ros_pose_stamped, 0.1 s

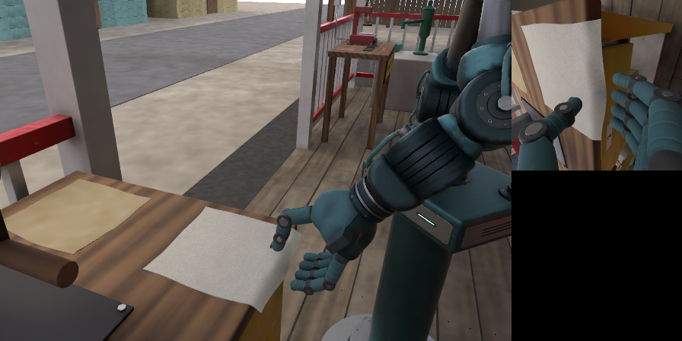R 524 210 839, 45 -44 -78, -55 55 -63, 37, tips 0 -29 144, 35 27 146, 12 26 146, -12 27 146, -35 27 146. Camera 760 619 1215, -35 -83 -44, -93 38 1
pose: {position: {x: 0.5239, y: 0.2103, z: 0.8393}, orientation: {x: -0.364, y: 0.870, z: -0.306, w: 0.130}}
gripper: {position: 0.0368}
thumb: {thumb_x: 0.0000, thumb_y: -0.0286, thumb_z: 0.1442}
index: {index_x: 0.0345, index_y: 0.0270, index_z: 0.1462}
middle: {middle_x: 0.0115, middle_y: 0.0262, middle_z: 0.1465}
ring: {ring_x: -0.0115, ring_y: 0.0266, ring_z: 0.1463}
little: {little_x: -0.0345, little_y: 0.0266, little_z: 0.1464}

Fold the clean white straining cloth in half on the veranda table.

pose: {position: {x: 0.5252, y: 0.2093, z: 0.8239}, orientation: {x: -0.352, y: 0.840, z: -0.381, w: 0.160}}
gripper: {position: 0.0370}
thumb: {thumb_x: 0.0000, thumb_y: -0.0284, thumb_z: 0.1438}
index: {index_x: 0.0345, index_y: 0.0271, index_z: 0.1461}
middle: {middle_x: 0.0115, middle_y: 0.0261, middle_z: 0.1465}
ring: {ring_x: -0.0115, ring_y: 0.0269, ring_z: 0.1462}
little: {little_x: -0.0345, little_y: 0.0267, little_z: 0.1463}
